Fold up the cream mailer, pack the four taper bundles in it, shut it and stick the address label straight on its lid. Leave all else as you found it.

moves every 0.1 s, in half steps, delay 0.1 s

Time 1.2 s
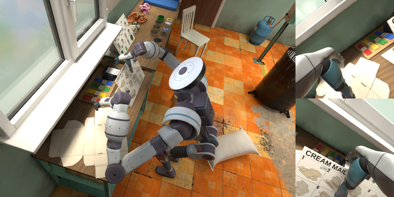C550 R483767547500600500405501532119t521487652i530630654m506630654e573771613 L462780446500600499595500468119t521514652i530370654m506370654e487796348

hold
E508500
E530499
E561499
E596498
E626498
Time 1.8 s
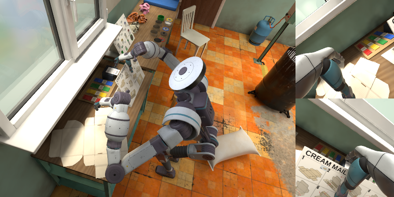C550 R483767547501600500405501532119t521487652i530630654m506630654e573771613 L462780446500600499595500468119t521514652i530370654m506370654e487796348

E647497
E656497
E653497
E639497
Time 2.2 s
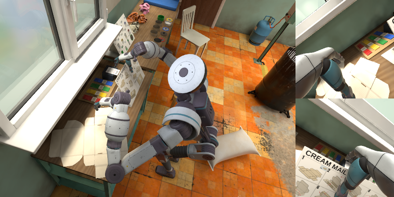C550 R483767547501600500405501532119t521487652i530630654m506630654e573771613 L462780446500600499595500468119t521514652i530370654m506370654e487796348

E614498
E579498
hold
hold
